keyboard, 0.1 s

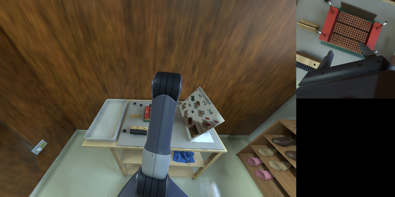R 89 634 612, -13 88 46, 84 -15 52, 84. Base. Camera 1566, 0 61 79, 100 0 0

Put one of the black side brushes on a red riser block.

> a18 f1 s14 q6 l1
